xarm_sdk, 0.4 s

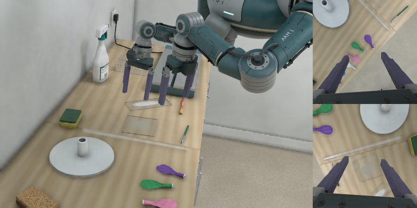R 209 -275 194, 15 9 -99, 41 -91 -2, 80. L 240 -28 307, -3 -13 -99, -100 -3 3, 80. Camera 869 696 801, -54 -69 -48, -82 57 10
right.set_servo_cartesian([209.2, -275.0, 193.6, -178.8, -9.8, 23.8])
right.set_gripper_position(850)
left.set_servo_cartesian([240.3, -28.3, 306.5, 178.1, -7.5, -88.1])
left.set_gripper_position(850)

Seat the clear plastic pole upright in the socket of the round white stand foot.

right.set_servo_cartesian([209.3, -275.0, 181.9, -178.8, -9.8, 23.8])
left.set_servo_cartesian([240.9, -28.8, 293.8, 178.1, -7.5, -88.1])
